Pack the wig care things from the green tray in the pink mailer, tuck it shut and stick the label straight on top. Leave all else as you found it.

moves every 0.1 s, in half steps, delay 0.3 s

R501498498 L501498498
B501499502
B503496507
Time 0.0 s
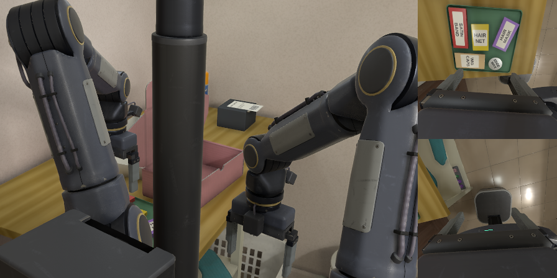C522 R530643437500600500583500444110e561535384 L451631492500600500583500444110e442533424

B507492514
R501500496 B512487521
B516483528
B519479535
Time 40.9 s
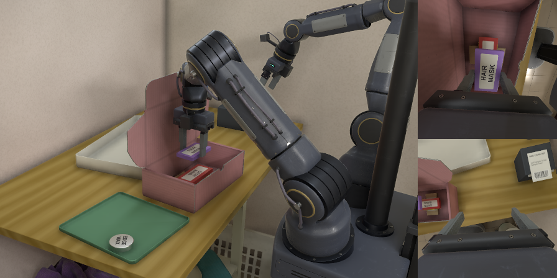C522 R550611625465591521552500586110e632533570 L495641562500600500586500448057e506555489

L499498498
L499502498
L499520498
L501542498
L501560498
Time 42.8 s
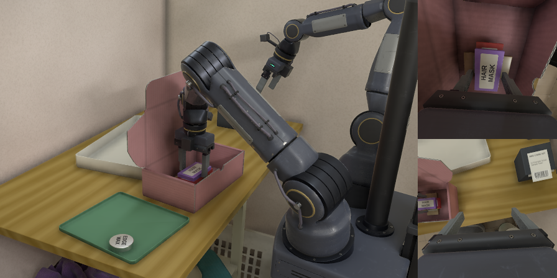C522 R550611624465591521552500586110e632533570 L495658563500600500586500448067e503561495

L457454417
L455466409e495474418
L454474407
L451480404
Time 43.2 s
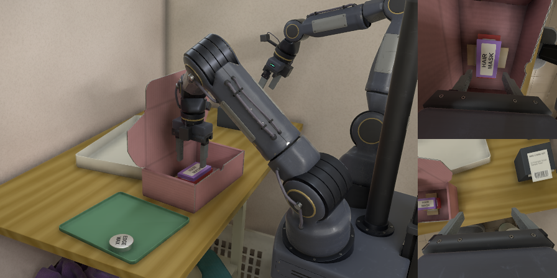C522 R550611625465591521552500586110e632533570 L492647557500600500586500448070e504555487

L451490404
L453500403
L453508403
L453514403
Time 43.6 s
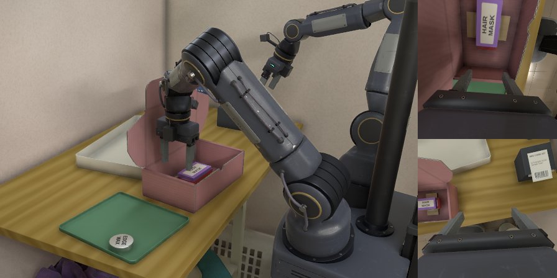C522 R550611624465591521552500586110e632533570 L484642541500600500586500448070e505550470

L453520403
L454522407
L454524405
L454524405
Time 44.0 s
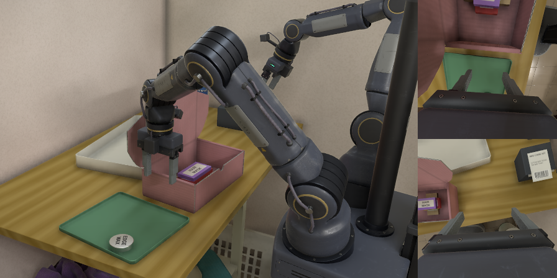C522 R550611624465591521552500586110e632533570 L473643519500600500586500448070e507548458

L454522407
L455522409
L464518427
L477512448
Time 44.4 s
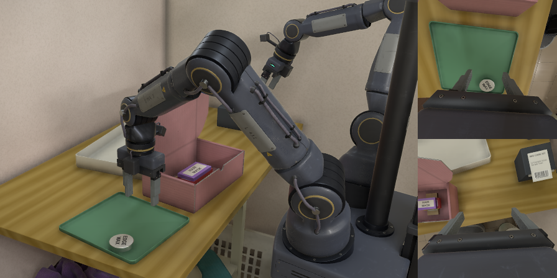C522 R550611624465591521552500586110e632533570 L464648500500600500586500448070e507548449

L488506472
hold
hold
hold
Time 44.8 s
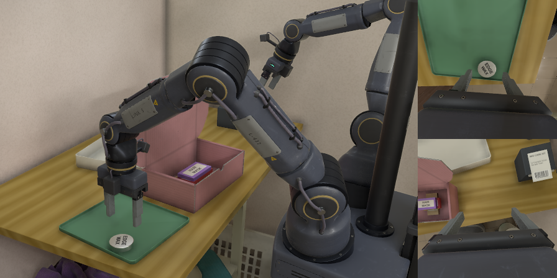C522 R550611624465591521552500586110e632533570 L456652484500600500586500448070e507550443

L502498499
L502502499
L502520499
L502542499
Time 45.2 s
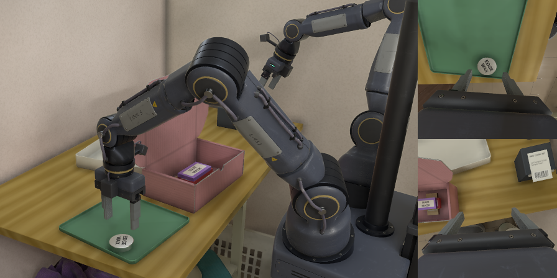C522 R550611624465591521552500586110e632533570 L456652483500600500586500448070e507550443

L502554499
L502554499
L502544499
L502534499
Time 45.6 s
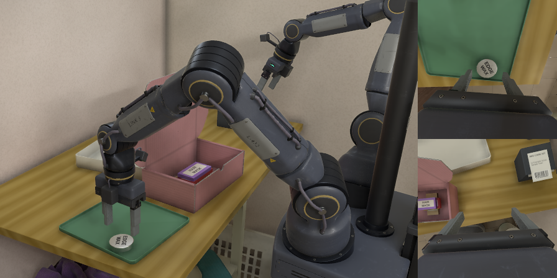C522 R550611624465591521552500586110e632533570 L456658483500600500586500448070e505552443

L502518499
L502506499
hold
L502498499500500500497
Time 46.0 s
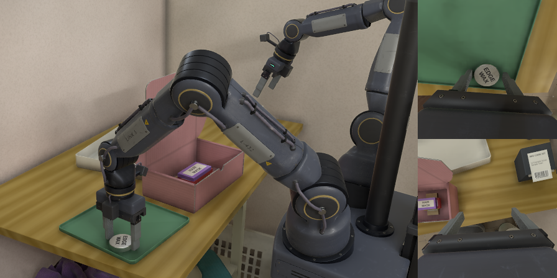C522 R550611624465591521552500586110e632533570 L456667483500600500586500448070e501556445

hold
hold
hold
L502500499500500500497
hold
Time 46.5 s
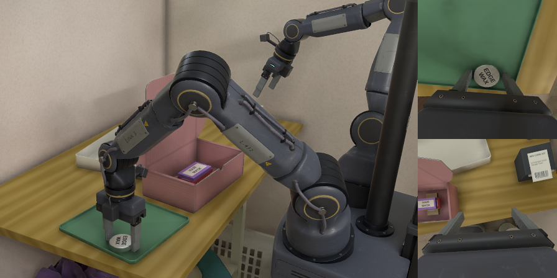C522 R550611624465591521552500586110e632533570 L456667483500600500586500448070e500556445

L502498499500500500497
hold
L502498499500500500497
hold
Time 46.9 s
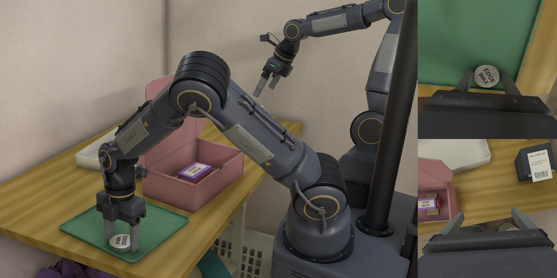C522 R550611624465591521552500586110e632533570 L456667483500600500586500448064e500556445

L502500499500500500497
hold
L502498499500500500497
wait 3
L502474499e509492489
L503448503
L514432525
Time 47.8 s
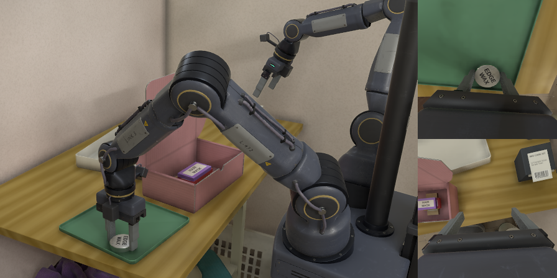C522 R550611624465591521552500586110e632533570 L456667483500600500586500448057e500556445

L528434552
L541440578
L548452586
L549460590
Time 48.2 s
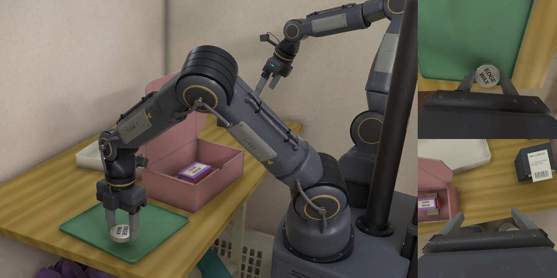C522 R550611624465591521552500586110e632533570 L456660484500600500586500449057e504553444

L548464592
L551464596
L553468595
L550472594
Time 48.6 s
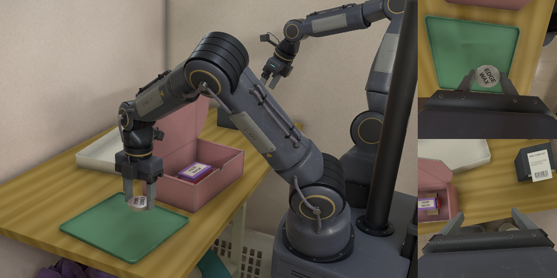C522 R550611624465591521552500586110e632533570 L464649500500600500586500448057e507548450

L551476596
L551482598
L554490599
L554498599
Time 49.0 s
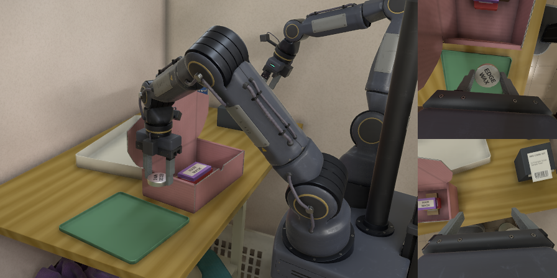C522 R550611624465591521552500586110e632533570 L475642522500600500586500449057e507548460

L553500597
L551502598
L548504592e500528573
L540504574
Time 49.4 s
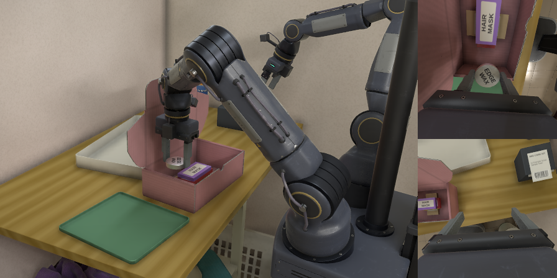C522 R550611624465591521552500586110e632533570 L484640540500600500586499448057e505550474

L528502552
L516498527
L507498508
hold
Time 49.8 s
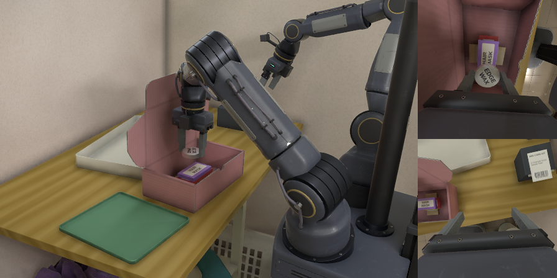C522 R550611625465591521552500586110e632533570 L494641561500600499586499448057e505555489

hold
L499516498
L499536498
L501552496
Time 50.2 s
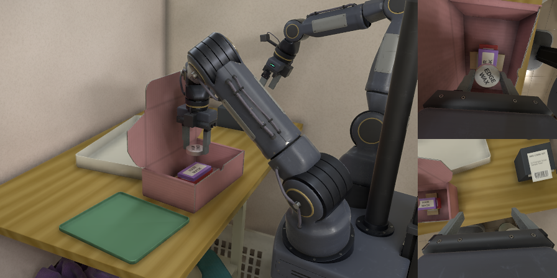C522 R550611624465591521552500586110e632533570 L496641565500600500586500449057e506556492

L501554496
L501546496
L499532498501500502510
L501516498
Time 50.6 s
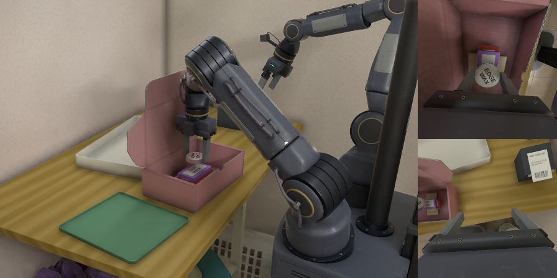C522 R550611625465591521552500586110e632533570 L496648565500600500586499449057e505558494

hold
hold
hold
hold
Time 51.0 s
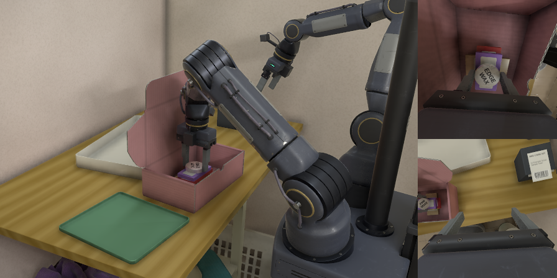C522 R550611625465591521552500586110e632533570 L497655565500600500586500448065e504561496

R493496496499492498460 L499482498
R484494494497484497460 L499464498
R472492491496474495460 L498450492
R466492489498468492500 L494448481500500500466
R461490488498464492500 L488442472
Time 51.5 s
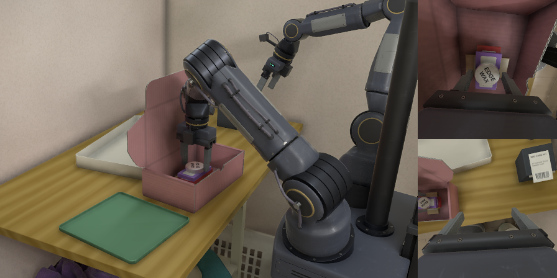C522 R549610624465592519549500587110e632533570 L496652565500600500586500449067e504560495

R461490486497462490500 L484440465
R461490488499462490500 L483440461
R461490488499462490460 L480440458
R462490490499464490460 L479442456
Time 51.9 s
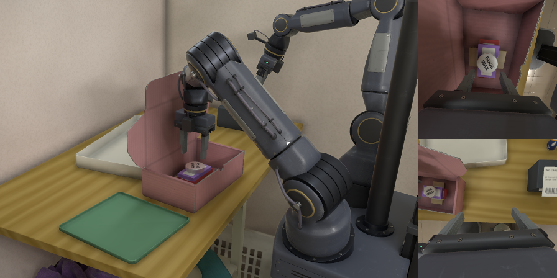C522 R543609623467594511531500595110e625533573 L495643562499600500586501449057e506555490

R462490490499464490460 L478440454
R464492492502464491500 L477442457
R462490490502462491500 L475442455
R462490490502462491500 L475444457
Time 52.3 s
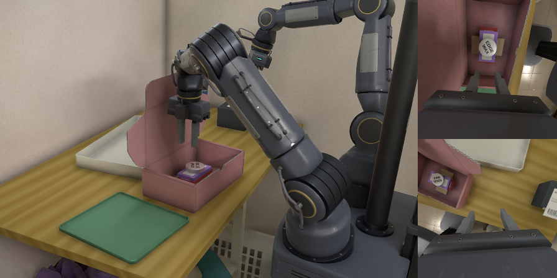C522 R534607621473596500501500600051e615534577 L490629553499600500586501449033e508550481

R462492492504464491500 L473444458500500500500
R464492492504464491500 L471444458
R464492492504464491500 L467446459
R462492492504462493500 L462448463
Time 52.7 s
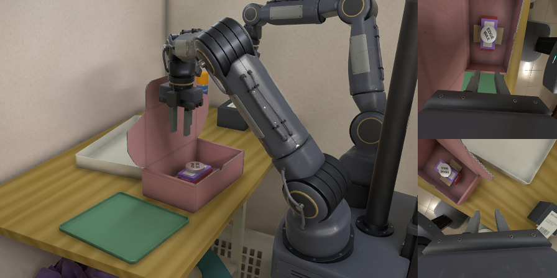C522 R526606619480598495474500597033e605536580 L485618544499600500586501449033e510546472

R463494494506462492500 L458452469
R463494494506462492500 L450454473
R463496494506464492500 L444462481
R463498494507464494500 L439478491501500502500
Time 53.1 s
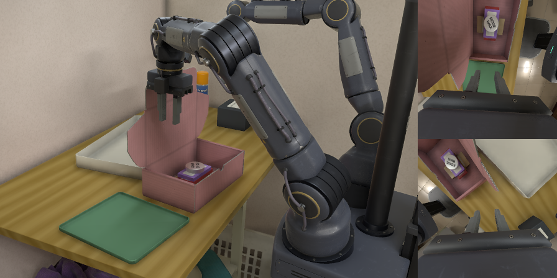C522 R518604618488599494449499586033e595540583 L478607537500600500586501448033e512543466

R463498494508464493500 L437494499
R465500495508464493500 L441506505
R467502495507468496500 L448512509e466532526
R476502497505474496500 L461514509
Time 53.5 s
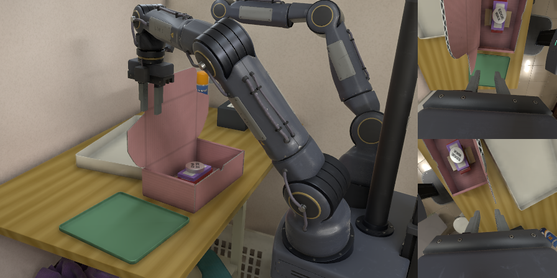C522 R510604617495600496428499570033e585544584 L466601533499600501586501448033e510545467

R485500498504484499500 L475516507
R495500497502492499500 L489510505
hold
L502498499
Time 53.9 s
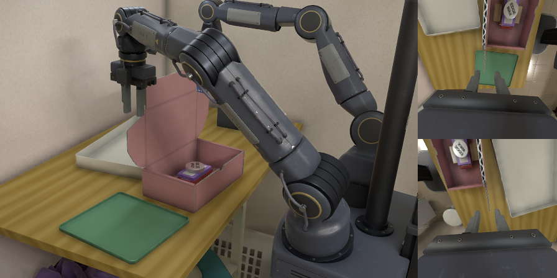C522 R504604616499600500415499553033e577548584 L456603535499600501586501448033e504551472

hold
R502502499 L502502499
R502518499 L501518502
R502534499500502500500 L501534504
R502544499 L502546501500502500500
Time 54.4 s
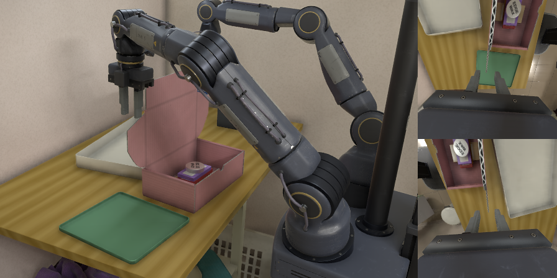C522 R503604616499600500414499551033e576549584 L454604535499600501586501448033e503552473

R502548499 L502548499
R504544499 L502544499
R502538499 L500536500
R502522499 L502520499
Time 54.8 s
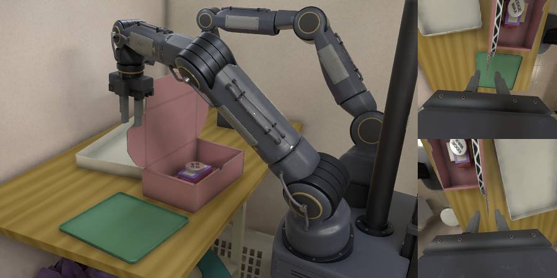C522 R503612616499600500415499552033e576549585 L454612536499600501585501448033e502553473

hold
hold
R503498497500500500493 L502498499500500500493
hold
